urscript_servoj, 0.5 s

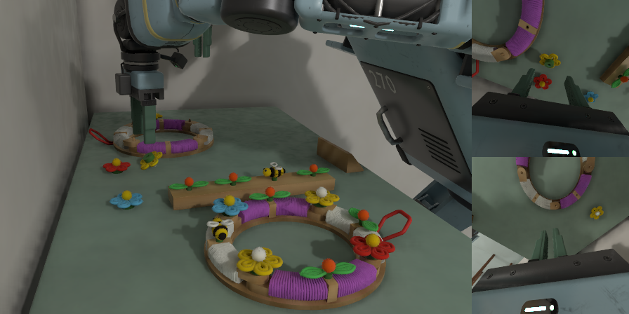R joints 140 68 -90 116 -77 101 -11, 445 -339 202, 1 0 -100, 87 -49 1, 12. L joints 130 -9 -106 56 105 -80 83, 575 -79 76, 2 0 -100, -37 93 0, 60. Torso joints 322. Base. Camera 510 719 305, -13 -93 -33, -99 14 2
servoj([2.4468, 1.1799, -1.5658, 2.0184, -1.3470, 1.7678, -0.1920]) # right
rq_move(228) # right
servoj([2.2728, -0.1487, -1.8542, 0.9700, 1.8358, -1.3945, 1.4548]) # left
rq_move(117) # left
set_torso([0.322])
set_base([0.000, 0.000, 0.0000])

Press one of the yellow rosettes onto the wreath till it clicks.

servoj([2.4458, 1.1794, -1.5663, 2.0177, -1.3475, 1.7671, -0.1925]) # right
servoj([2.2628, -0.1486, -1.8571, 0.9706, 1.8271, -1.3861, 1.4558]) # left
set_base([0.000, 0.000, 0.0001])
